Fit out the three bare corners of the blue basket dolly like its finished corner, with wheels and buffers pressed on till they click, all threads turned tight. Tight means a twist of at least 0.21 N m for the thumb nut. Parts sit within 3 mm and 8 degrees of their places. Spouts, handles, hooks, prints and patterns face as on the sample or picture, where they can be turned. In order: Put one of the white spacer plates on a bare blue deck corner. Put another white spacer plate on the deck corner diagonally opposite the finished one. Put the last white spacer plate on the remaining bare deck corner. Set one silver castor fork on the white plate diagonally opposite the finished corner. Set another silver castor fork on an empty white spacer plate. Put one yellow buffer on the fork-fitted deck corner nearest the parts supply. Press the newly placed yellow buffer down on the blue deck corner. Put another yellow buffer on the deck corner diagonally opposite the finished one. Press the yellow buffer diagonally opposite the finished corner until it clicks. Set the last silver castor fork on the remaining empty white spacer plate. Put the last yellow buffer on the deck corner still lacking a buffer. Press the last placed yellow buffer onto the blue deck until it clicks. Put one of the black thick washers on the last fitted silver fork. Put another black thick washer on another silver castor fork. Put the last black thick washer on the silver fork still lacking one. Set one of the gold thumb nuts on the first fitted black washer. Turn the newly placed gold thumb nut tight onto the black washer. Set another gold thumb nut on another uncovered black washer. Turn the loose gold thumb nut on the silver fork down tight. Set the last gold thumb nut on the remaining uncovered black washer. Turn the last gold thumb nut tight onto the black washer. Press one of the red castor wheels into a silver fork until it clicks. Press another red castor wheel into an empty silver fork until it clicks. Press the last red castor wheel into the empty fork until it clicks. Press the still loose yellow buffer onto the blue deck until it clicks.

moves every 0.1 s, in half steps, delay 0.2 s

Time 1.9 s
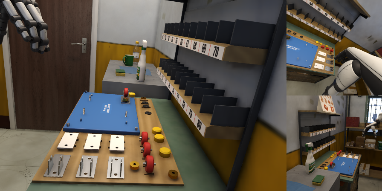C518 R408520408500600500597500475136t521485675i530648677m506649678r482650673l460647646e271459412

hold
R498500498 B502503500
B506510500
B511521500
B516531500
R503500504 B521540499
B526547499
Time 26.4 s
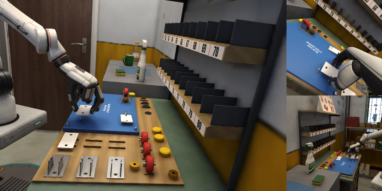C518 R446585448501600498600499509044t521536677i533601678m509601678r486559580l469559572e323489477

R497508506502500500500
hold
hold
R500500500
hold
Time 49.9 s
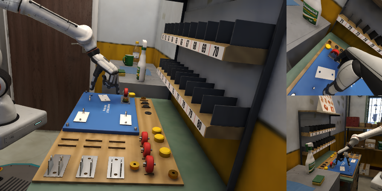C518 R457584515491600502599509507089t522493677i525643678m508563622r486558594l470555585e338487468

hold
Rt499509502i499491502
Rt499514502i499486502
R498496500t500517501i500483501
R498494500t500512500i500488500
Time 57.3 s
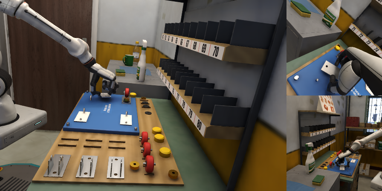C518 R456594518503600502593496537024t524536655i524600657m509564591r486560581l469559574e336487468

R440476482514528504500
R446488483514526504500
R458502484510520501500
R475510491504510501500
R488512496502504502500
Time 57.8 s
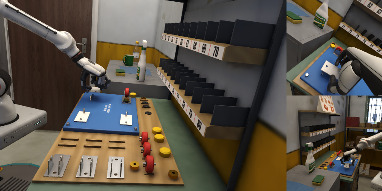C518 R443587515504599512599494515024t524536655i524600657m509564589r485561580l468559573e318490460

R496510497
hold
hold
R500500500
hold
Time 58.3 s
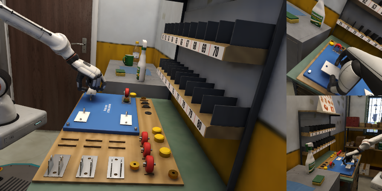C518 R439590514504599514599494510024t524536655i524600657m509564589r485561580l468559573e315492458

hold
hold
R500506498
R500514500500500498500
R500514500
R500508500
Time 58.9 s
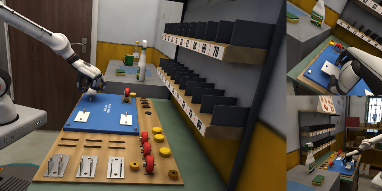C518 R439591514504599514599495510024t524536655i524600657m509564589r485561580l468559573e316491459

R498504498
R498504498
hold
hold
hold
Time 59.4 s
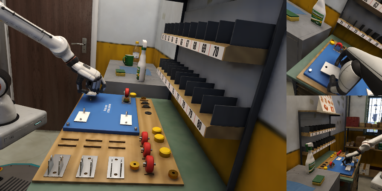C518 R439593514505599514599494510024t524536655i524600657m509564589r485561580l468559573e316491459

R500492498
R500488498
R500488498
R498490498
hold
R500496500
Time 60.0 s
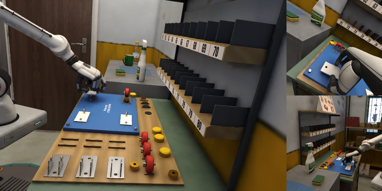C518 R439591514505599514599494510024t524536655i524600657m509564589r485561580l468559573e316491458

hold
hold
hold
R500500498508500501500
R501502496518500502500
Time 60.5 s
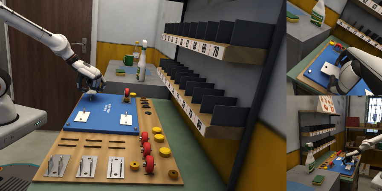C518 R439590514505599514599494510024t524536655i524600657m509564589r485561580l468559573e315491458

R503504494520502503500
R503506494518502502500
R503508496512500502500
R500508498
R500506500
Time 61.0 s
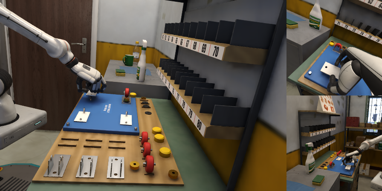C518 R440592514503596528599495509024t524536655i524600657m509564589r485561580l468559573e314491461

R498504500
hold
hold
hold
R500494498
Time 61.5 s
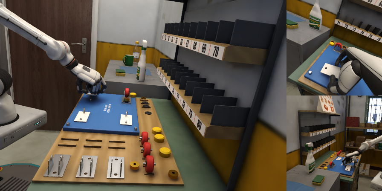C518 R440593514503596528599494509024t524536655i524600657m509564589r485561580l468559573e315491462

R500490498
R500488498
R498490500
hold
R500496500
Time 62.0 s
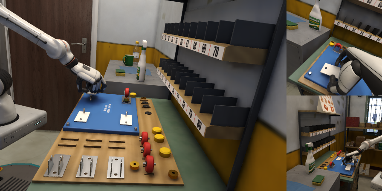C518 R440591514503596528599494509024t524536655i524600657m509564589r485561580l468559573e314491462

hold
R500498498
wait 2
R498500498506500501500
R498500498514500500500
R499502496520500501500
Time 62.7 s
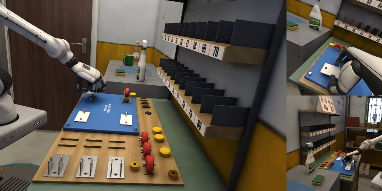C518 R440591514503596529599494509024t524536655i524600657m509564589r485561580l468559573e314492462

R499502496522500501500
R499504496518500500500
R500506498512500502500
R500508498506500501500
R500508498
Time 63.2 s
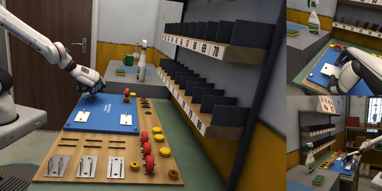C518 R439591514502590543599493508024t524536655i524600657m509564589r485561580l468559573e313491465

hold
R500502500
hold
hold
hold
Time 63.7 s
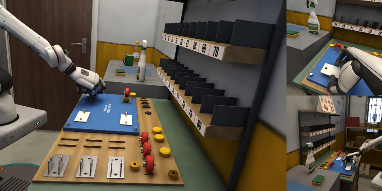C518 R439593514502589545599494508024t524536655i524600657m509564589r485561580l468559573e315491466

R500500500
R502502500
hold
hold
hold
R498502498503500504500
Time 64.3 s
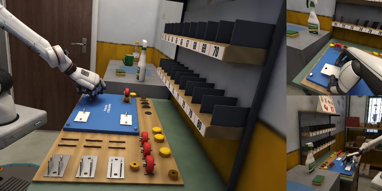C518 R440593514502589545599494508024t524536655i524600657m509564589r485561580l468559573e316491466

R500504498507498507500
R500504498507496505500
R500502498507496505500
R500502498
hold
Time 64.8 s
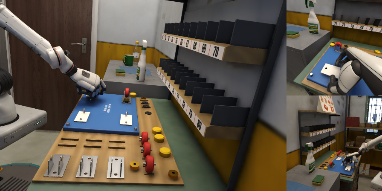C518 R439594514498587549600497509024t524536655i524600657m509564589r485561580l468559573e318490467

hold
hold
R498502500
R498512500e498512500
R500520498e498522500
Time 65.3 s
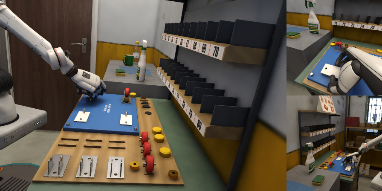C518 R439594514497586550599498510024t524536655i524600657m509564589r485561580l468559573e320490468

R500516498e498520500
hold
hold
R500500500
hold
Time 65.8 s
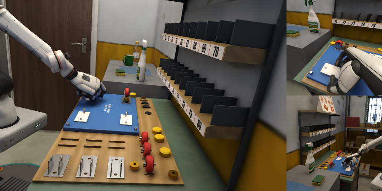C518 R439597514497586550599498510024t524536655i524600657m509564589r485561580l468559573e320493468

hold
Rt500505498i501495498
Rt500501500i500499500
Rt500499500i500501500
Rt500498500i500502500
Rt500497500i500503502
Rt498494506i498505508m500499505r500498503l501498503
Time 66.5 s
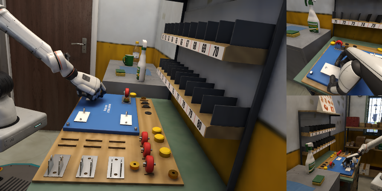C518 R439597514497586550599498510025t524536655i524600657m509564589r485561580l468559573e320493468

Rt498494507i498504506m500499508r501496505l501497504
Rm500499508r500497509l501498508
Rt501498502m500500509r500499508l501499506
Rt501498500i499500500m500500503r500500506l501499505
R498500500t499497500m500500504l501499503
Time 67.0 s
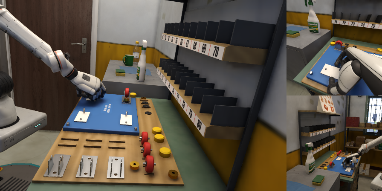C518 R440597514497586550599498510032t523530661i522605663m509562597r486557587l469556579e320493468

R498492500t498498501m500500505r500500503l501500503
R498480500t498499501m500500506r500500503
R500466500m500500507
R500464498m500500503
R500472498
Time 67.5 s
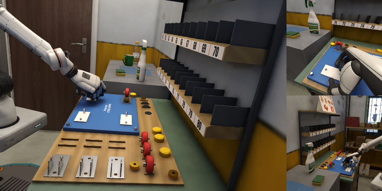C518 R439594514497586550599498510035t522527662i522605663m509562604r486558593l470556584e318493467

R498484500m500500499
R500492500m500500499
hold
R500498498
hold
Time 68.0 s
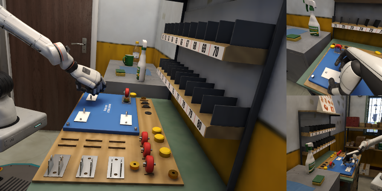C518 R439589514497586550599498510035t521527662i522605663m509562606r486558594l470556584e314494467

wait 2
Rt500500501i500501502
Rt502493507i501510509m499500513
Rt503479513i503526514m498515543
Rt500466513i508535511m498556566
Rt498468506m501575554
Rt501480500i508515499m501566526
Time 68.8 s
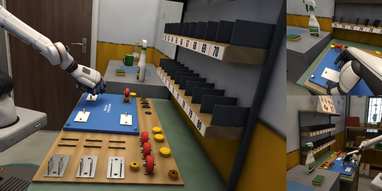C518 R439589514497586550599498510063t524513673i523626676m507568637r486558594l470556584e314494467

Rt499490498i505507499m502537504
Rm501516500
hold
Rt499506502i501499501m500498500
R501492492t500512502i500494501m500491500
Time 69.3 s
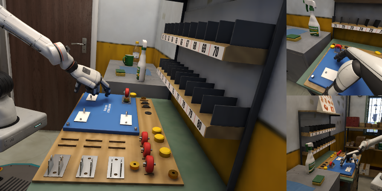C518 R439589514497586550599498510136t522484675i533648677m509648678r486558594l470556584e314494467

R503486480498500500500i500489501m500489500
R510486455494500499500t500511500i500487500m500489500
R516492425492500499500t500509500i500490500m500489500
R522498400490500501500t500509500i500490500m500489500
R526500384486500500500t500510500i500489500m500488500
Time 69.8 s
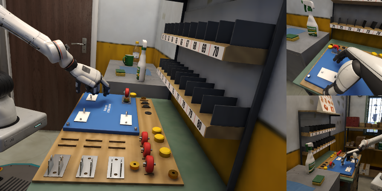C518 R441586507497588548599498510114t522499677i533634678m509636678r486558594l470556584e314494469

R528502381486500500500t500510500i500490500m500488500
R526500378486500498500t500509500i500490500m500488500
R526500378484500500500t500509500i500489500m500488500
R527498376484500500500t500508500i500489500m500488500
R527498376484500500500t500508500i500488500m500488500
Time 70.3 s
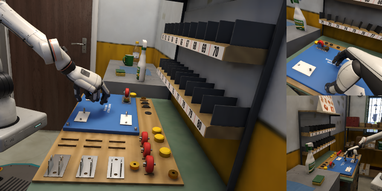C518 R448586472498593537599498510079t522515677i533616678m509615678r486558594l470556584e326492475

R527498376484502500500t500509500i500488500m500489500
R526496380486502498500t500510500i500494500m500494500
R526496378484500498500t500510500i500495500m500496500
R527498376484500500500t500502499i500496499m500497499
R526498378484500500500t501514497i499490498m500491497r500500497l500500498
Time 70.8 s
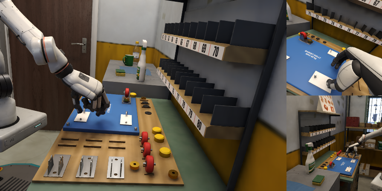C518 R455586439499597525599498510051t522529677i533602678m509600678r486558594l470556584e342490468

R526496380484500498500t500503500i500499500m501500500r500499500l500499500
R526496378484502498500t500509499i500497500m500497500r500500499l500500499
R526496380486502498500t499497501i501504501m500505502r500500502l501500501
R526496380484500498500
R526494382484500498500
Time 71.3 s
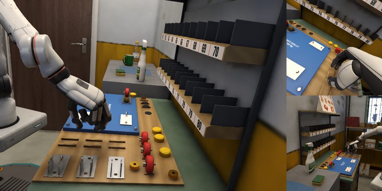C518 R461585409500599514600499510037t522538676i533596678m509596677r486557593l469555584e353492458

R526494384484500498500m500501500
R522494400486502498500t500499500
R519498422488502498500
R513502449
R508506473494500497500
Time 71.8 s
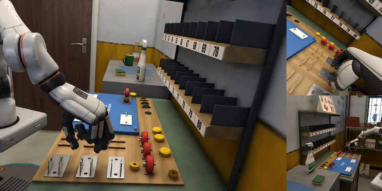C518 R467584378500600503600499510043t521534676i534598678m509599678r486557594l470555584e365498443

R501504490
R500502498
R500500500
hold
hold
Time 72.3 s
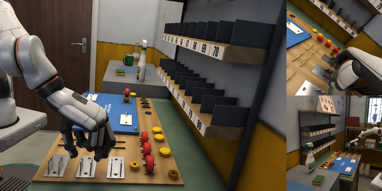C518 R469586372501600500600499510043t521534676i534599678m509599678r486557594l470555584e368500439

hold
hold
R497498504
hold
R498496502
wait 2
R500514502500502500500
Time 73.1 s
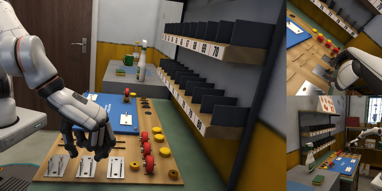C518 R469586372501600500599499510043t521534676i534599678m509599678r486557594l470555584e367500439

R502530502
R502542502500502500500
R500542502
R498532502
R500518502
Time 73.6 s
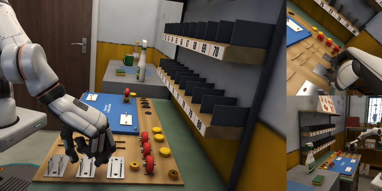C518 R469591372501600500600499509043t521534676i534599678m509599678r486557594l470555584e368501439

R498508502
R498504502
hold
hold
hold
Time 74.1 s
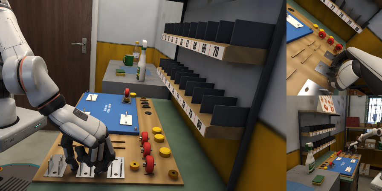C518 R469597372501600500600499508043t521534676i534599678m509599678r486557594l470555584e369501438

Rt500504500i500495500m500495500
hold
Rt500504500i500494500m500495500
Rt500504500i500495500m500494500
Ri500495500
Rt500503500i500494500m500494500
Rt500499500i500499500m500494500
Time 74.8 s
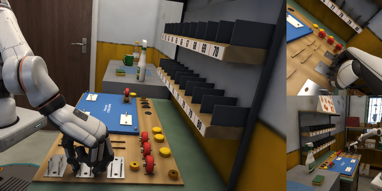C518 R469597372501600500600499508030t521540676i534591678m509592678r486557594l470555584e369501438

Rt500505499i499497499m500497499
Rt501518495i499492497m500494496r500500496l500501497
Rt502529491i498487495m499490494l501500496
R497490504t503531490i498486495m499487494r500500496l501501496
R495478507i498485495m499486494r500500496l501501496
